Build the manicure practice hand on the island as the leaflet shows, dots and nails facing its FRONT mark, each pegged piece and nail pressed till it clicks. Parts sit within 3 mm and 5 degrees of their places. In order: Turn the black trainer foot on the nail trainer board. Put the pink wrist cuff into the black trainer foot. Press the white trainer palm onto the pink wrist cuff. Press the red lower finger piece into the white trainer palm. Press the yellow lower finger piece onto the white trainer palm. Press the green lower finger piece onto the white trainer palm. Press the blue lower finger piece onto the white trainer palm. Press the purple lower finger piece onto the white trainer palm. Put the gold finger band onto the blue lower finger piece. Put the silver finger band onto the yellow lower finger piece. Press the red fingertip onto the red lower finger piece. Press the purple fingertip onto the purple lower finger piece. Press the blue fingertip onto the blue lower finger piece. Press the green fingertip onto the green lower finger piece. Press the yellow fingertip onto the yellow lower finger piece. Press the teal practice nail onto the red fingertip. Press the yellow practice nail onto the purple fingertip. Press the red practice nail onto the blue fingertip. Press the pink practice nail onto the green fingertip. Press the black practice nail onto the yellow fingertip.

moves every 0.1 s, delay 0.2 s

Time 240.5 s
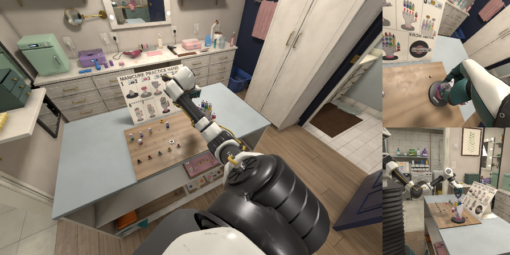C547 R506618412500600500540500592004t515532624i516559626m507545563r490542556l478542551e533605326 E452546

R520510512501514500500t503519493i503481492
R507512503501508499500t503522492i504478490
R501507499t502514496i502486495m500501499r500500499
Rt502513496i502488495
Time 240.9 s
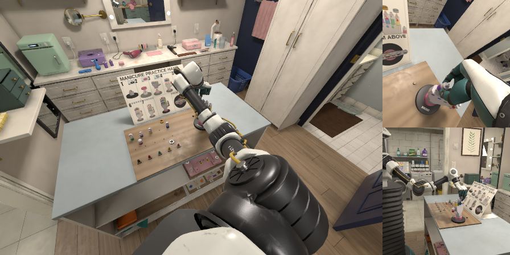C547 R515621418499600500557501582004t515533624i516559625m507545563r490543556l478542551e533602329 E452546

Ri502488496
hold
hold
R500501498501499499500
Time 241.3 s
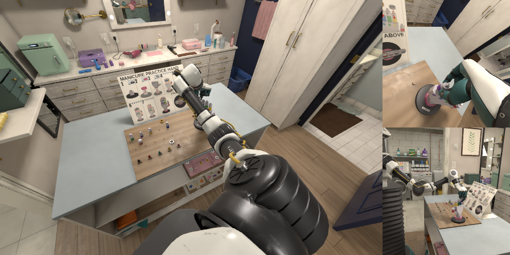C547 R515622418500600500559499581005t516532624i516559625m507546562r490543555l478542551e532602329 E452546

R501504497502498497500
R501506497
R500505498
hold
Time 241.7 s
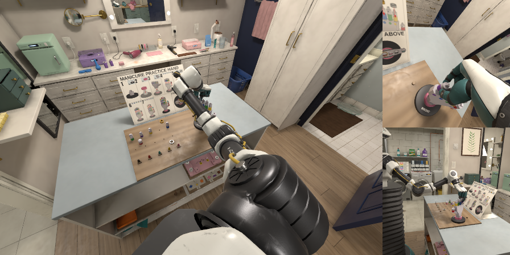C547 R516624418503600502557497582005t516533624i516559625m507546562r490543555l478542551e532603328 E452546

hold
hold
R500500498500498500500
R500502498500497500500
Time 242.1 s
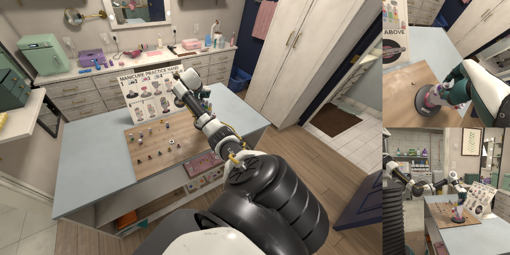C547 R516625418503600502557497582005t516533624i516559625m507546562r490543555l478542551e533604327 E452546

R501504498
R500506499
R500508498t501514496i503485495m500500501
R500511498t501517495i503482493
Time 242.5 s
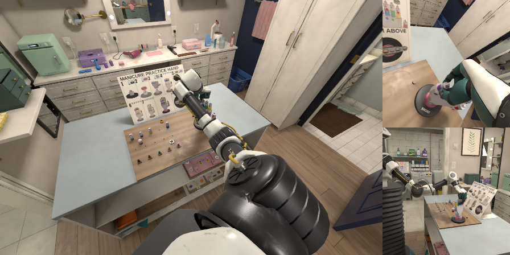C547 R516626418503600502555497584004t516533624i516559625m507546562r490543555l478542551e534605327 E452546

Rt502520493i504479491
Rt502522492i504476490
Rt502525490i504474488
R499509499t502528488i502472486
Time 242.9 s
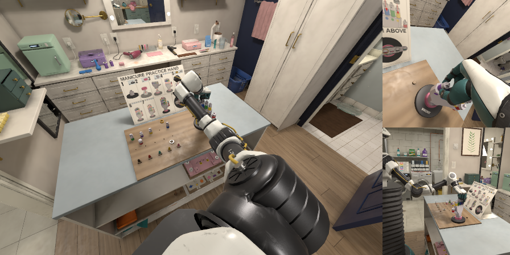C547 R516627419503600503555496584004t516533624i518559625m507546563r490543555l478542551e534605327 E452546

hold
R500505498t504527489
R500498499
R500495499
R499495499
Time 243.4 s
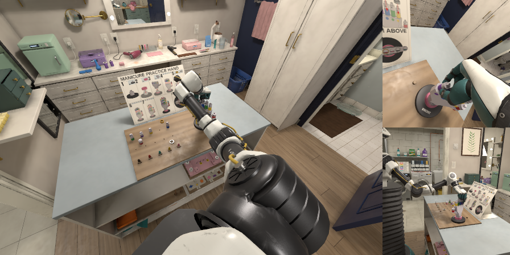C547 R516627419503600503555496584003t515533624i517559625m507546563r490543555l478542551e534605327 E452546

hold
hold
Rt502515495i502485494
Rt500499500i500499500
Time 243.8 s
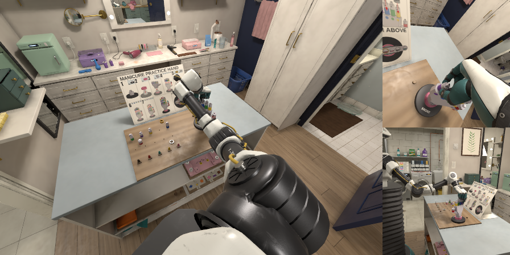C547 R516627418503600502555497584004t515533624i517559625m507546563r490543555l478542551e534605326 E452546

Rt500498500i500502500
Rt500496500i499504500
Rt500494500i499507500m500500502r500499502l500499501
Ri499507500m500498507r500498506l501497503
Rt500498500i499504500m500499504r500499504l500499504
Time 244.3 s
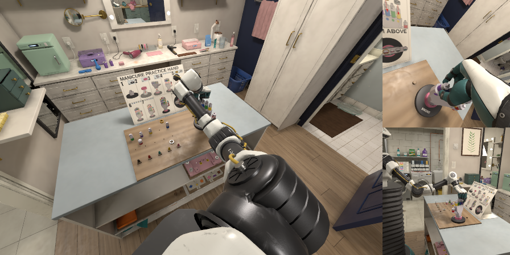C547 R516626418503600502555497584011t515528624i516563626m507546563r490543556l478542551e534605327 E452546

Rm500500506r500497504l501499503
R501495498m500500505r500499505l501499506
R500490498
R500483498m499499503r500501503
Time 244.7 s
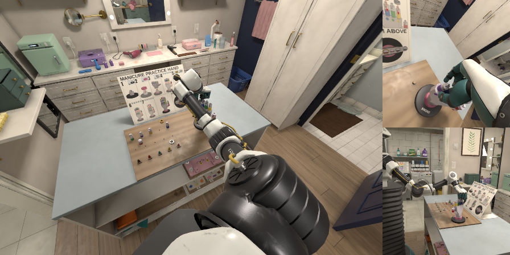C547 R516626418503600502555497584015t515526624i515568626m507544570r490540561l478540555e533605327 E452546

R500476499r500500502
R500474499r500500501
R500478498
R500485498
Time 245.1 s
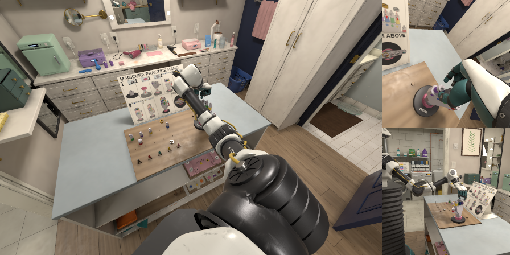C547 R516618418503600502555497584014t515526624i515568626m506543574r490540566l479539559e533602329 E452546

hold
hold
hold
hold
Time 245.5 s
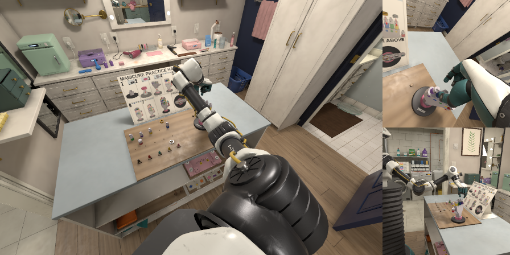C547 R516615418503600502555497584014t515526624i515568626m506543574r490540566l479539559e533601330 E452546

Rt500496501i500505501m500500504r500500501
Rt500485503i500517502m499502520r500498512l500499504
Rt500472501i500530500m498522542r498512541l500501526
Rt501468498i503530498m498555545r496540553l497524546
Rt501476497i502519497m499553529r497565540l492559539
Ri505509498m500539509r500548516l493558518
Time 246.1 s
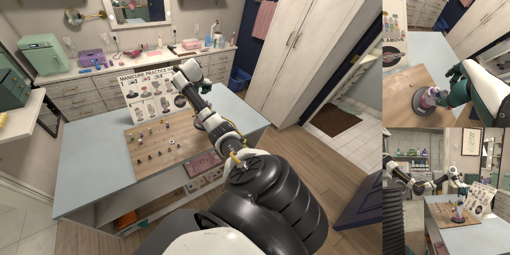C547 R516615418503600502555497584065t515500626i516597626m504565617r488551607l479540588e533601330 E452546

Rm500518500r501530500l497536498
Rr501512498l500514495
R500496498500499500500t499505501i501495501m500495499r500498498l500491502
R498490498500497500500t500516501i500488501m500489499r500490499l500495503
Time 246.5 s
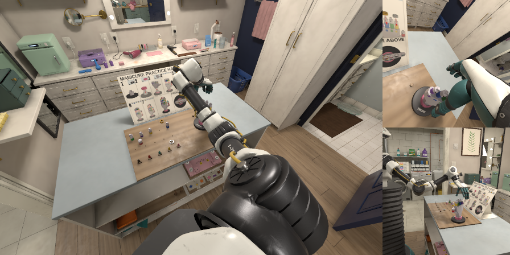C547 R516615418503600502555497584096t516488623i521605624m504605626r488603623l472597606e533601330 E452546

R494484498500493500500t500516501i500489500m500489500r500490499l500494503
R479483498500484501500t500512500i500493499m500488500r500488500l500489502
R463488497499477501500t500512500i500492499m500488500r500488500l500484501
R450500496499473500500t500513500i500489500m500488500r500488500
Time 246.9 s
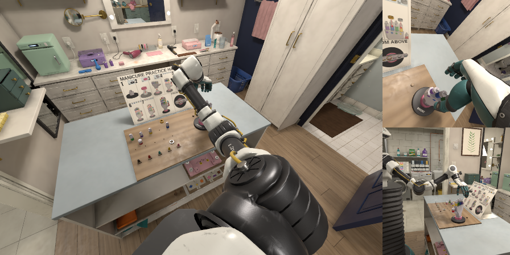C547 R512611418503600502546497589072t515504624i521592626m504592625r488593621l472589609e532600330 E452546

R444511496499474500500t500512500i500489500m500488500r500488500l500490499
R442520496500477501500t500510500i500488500m500488500r500488500l500494500
R443523497500480501500t500509500i500488500m500488500r500489500
R445526496500482501500t500500499i500499500m500499500r500496500l500501500
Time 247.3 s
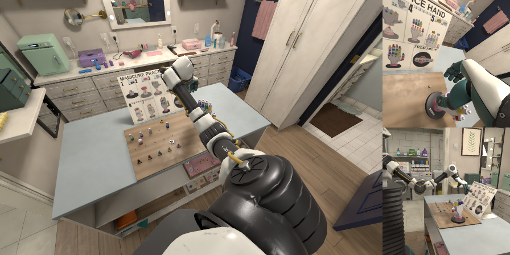C547 R492614417502600501513499599044t515518625i521579626m504576625r488576622l472573609e521603328 E452546

R447528496500483501500t500506499i500497500m500498500r500497500l500499500
R448530496500483501500t500500499r500498500
R450533497500481501500t500505499i500494499m500496499
R457540497500479501500t500501501i500496500m500497500
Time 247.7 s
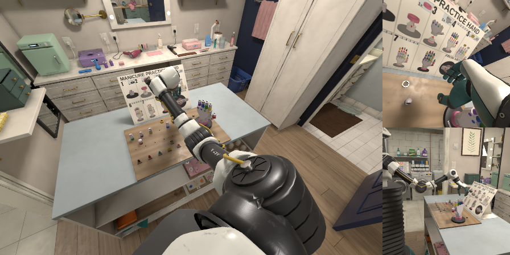C547 R473624416501600501492499600034t515523624i521573626m504572625r488571622l472572609e511604325 E452546

R467548497500479501500t500502501i500498500m500499500
R479552497500482501500t500500501m500499500
R489550498500486501500
R496540498500491500500
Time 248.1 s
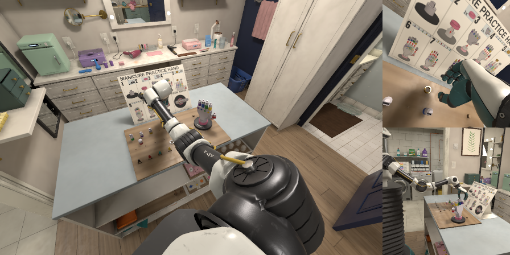C547 R456644416500600500462500592028t515526624i521569625m504569625r488569621l472571609e501604322 E452546

R499528499500495500500
R500513499
hold
R501498498
